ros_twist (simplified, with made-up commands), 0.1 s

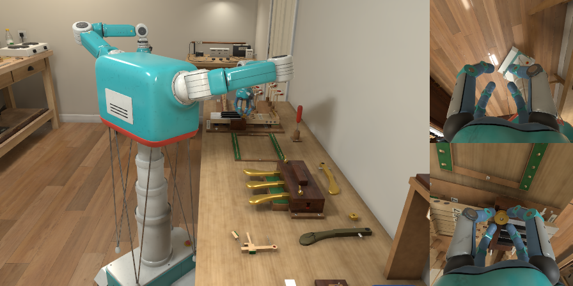R 438 -162 950, 0 0 -100, -24 97 1, 31, tips 0 -23 123, 22 0 123, 0 22 123, -22 0 123. L 301 443 1069, 1 0 -100, 96 -27 1, 36, tips 0 25 123, 25 0 123, 0 -24 123, -25 0 123. Base. Camera -738 -1110 1460, 66 63 -41, 70 -71 2

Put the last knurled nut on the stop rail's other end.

right_twist: {linear: {x: -0.013, y: -0.036, z: 0.155}, angular: {x: 0.00, y: 0.00, z: 0.00}}
right_gripper: {position: 0.035}
right_thumb: {thumb_x: 0.000, thumb_y: 0.000, thumb_z: 0.000}
right_index: {index_x: 0.000, index_y: 0.000, index_z: 0.000}
right_middle: {middle_x: 0.000, middle_y: 0.000, middle_z: 0.000}
right_ring: {ring_x: 0.000, ring_y: 0.000, ring_z: 0.000}
left_twist: {linear: {x: 0.000, y: 0.000, z: 0.000}, angular: {x: 0.00, y: 0.00, z: 0.00}}
left_gripper: {position: 0.036}
left_thumb: {thumb_x: 0.000, thumb_y: 0.000, thumb_z: 0.000}
left_index: {index_x: 0.000, index_y: 0.000, index_z: 0.000}
left_middle: {middle_x: 0.000, middle_y: 0.000, middle_z: 0.000}
left_ring: {ring_x: 0.000, ring_y: 0.000, ring_z: 0.000}
cmd_vel: {linear: {x: 0.000, y: 0.000}, angular: {z: 0.00}}
